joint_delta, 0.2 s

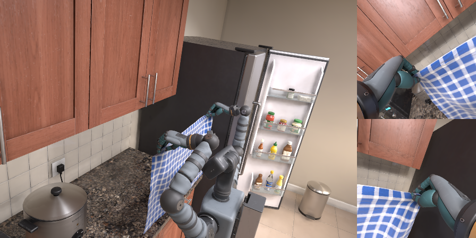R joints 156 72 -67 74 77 -105 22, 308 -448 1378, 64 15 -76, 75 -36 56, 0, tips 16 45 123, 23 52 126, 5 47 125, -13 47 121, -27 49 109. L joints 156 36 -67 97 87 -112 60, 308 123 1379, 56 3 -83, -83 -3 -56, 0, tips 13 -43 124, 22 -49 125, 5 -51 126, -13 -47 121, -27 -49 109. Torso joints 672. Camera -118 1004 1886, 37 -86 -35, -89 -43 14

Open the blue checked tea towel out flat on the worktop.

R445571498602519539539500t505536477i495475488m500489493r500501500l499501500 L456536501580504511550500t508462477i495523487m500514492r500500500l500500500
